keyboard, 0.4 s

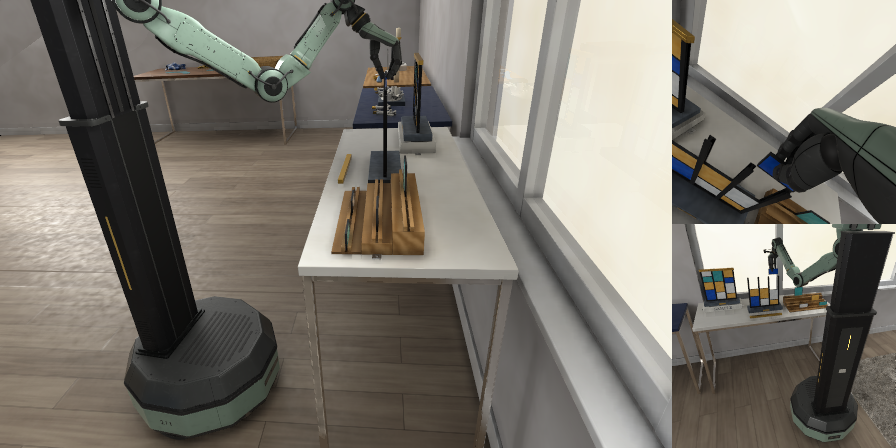R 156 207 1469, 5 100 -1, 99 -5 -10, 1, tips 20 45 149, 27 65 150, 6 65 149, -17 65 145. Base. Camera 1381, -2 46 89, 100 5 0

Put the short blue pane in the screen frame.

> a1 f9 i1 q2 l1 x1
